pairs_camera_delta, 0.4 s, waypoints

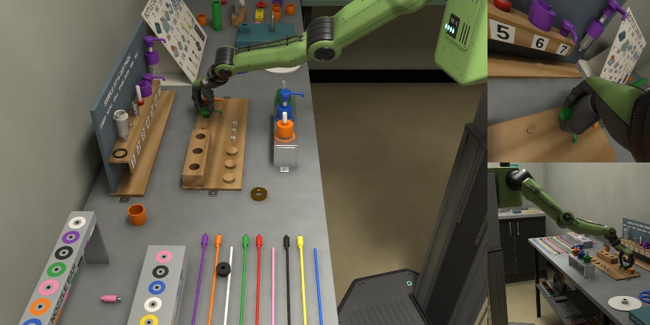R -123 -171 1535, 3 78 62, -66 -45 60, 26, tips 15 25 125, 24 65 126, 6 66 126, -10 41 65. Base. Camera 857, -3 -78 -62

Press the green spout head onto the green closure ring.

position x=+0 y=+1 z=+0 grip=-17 thumb thumb_x=+1 thumb_y=+11 thumb_z=-3 index index_x=-1 index_y=-8 index_z=-2 middle middle_x=+0 middle_y=-5 middle_z=-2 ring ring_x=+0 ring_y=+0 ring_z=-3 | base forward=+0 left=+0 turn_left=+0.0
